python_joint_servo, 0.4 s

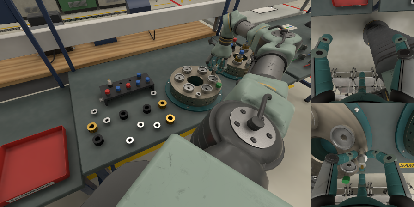R joints 99 96 -106 53 -118 101 -106, 215 -798 103, 0 -1 -100, -85 -53 0, 26, tips 0 -22 146, 18 10 146, -19 10 146. L joints 117 34 -79 117 -103 127 -46, 355 126 364, 0 0 -100, 0 -100 0, 142, tips 0 82 147, 71 -41 147, -71 -41 147. Torso joints 422. Base. Head -53 49. Camera 71 -66 588, 40 -53 -75, -80 -60 0
right.servo_j([1.736, 1.678, -1.854, 0.923, -2.058, 1.755, -1.855])
right.gripper.move(0.026)
right.move_thumb(0.000, -0.022, 0.146)
right.move_index(0.018, 0.010, 0.146)
right.move_middle(-0.019, 0.010, 0.146)
left.servo_j([2.039, 0.597, -1.373, 2.049, -1.793, 2.221, -0.807])
left.gripper.move(0.142)
left.move_thumb(0.000, 0.082, 0.147)
left.move_index(0.071, -0.041, 0.147)
left.move_middle(-0.071, -0.041, 0.147)
torso.move(0.422)
base.move(0.000, 0.000, 0.000)
head.move(-0.925, 0.849)

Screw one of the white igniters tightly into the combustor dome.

right.servo_j([1.736, 1.677, -1.847, 0.920, -2.066, 1.767, -1.798])
right.gripper.move(0.021)
right.move_thumb(0.000, -0.019, 0.146)
right.move_index(0.016, 0.009, 0.145)
right.move_middle(-0.012, 0.007, 0.145)
